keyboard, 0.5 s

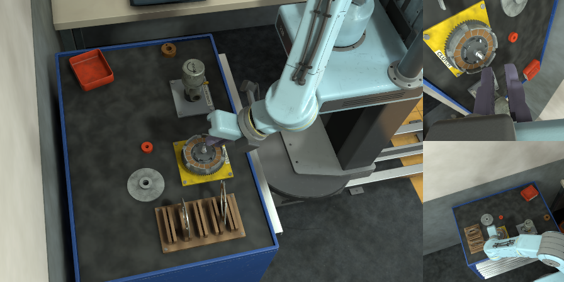R 72 817 497, -60 80 7, -79 -58 -21, 13. Camera 935, 6 85 52, 100 -7 0

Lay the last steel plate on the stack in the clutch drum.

> a31 r6 s72 q1 l20 x1
